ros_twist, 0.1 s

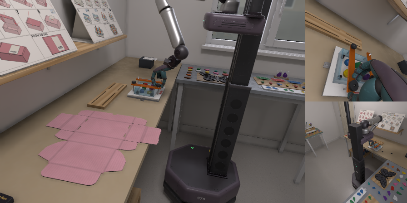R 358 108 865, 0 -1 -100, 92 -39 0, 34, tips 15 22 124, 24 71 125, 6 71 125, -10 41 66, -21 39 60. Base. Camera 188 1274 1294, 15 -90 -42, -98 -20 7

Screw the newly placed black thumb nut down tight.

twist: {linear: {x: -0.004, y: -0.013, z: -0.001}, angular: {x: -0.02, y: -0.02, z: 0.39}}
gripper: {position: 0.034}
thumb: {thumb_x: 0.000, thumb_y: 0.000, thumb_z: 0.000}
index: {index_x: 0.000, index_y: 0.000, index_z: 0.000}
middle: {middle_x: 0.000, middle_y: 0.000, middle_z: 0.000}
ring: {ring_x: 0.000, ring_y: 0.000, ring_z: 0.000}
little: {little_x: 0.000, little_y: 0.000, little_z: 0.000}
cmd_vel: {linear: {x: 0.000, y: 0.000}, angular: {z: 0.00}}
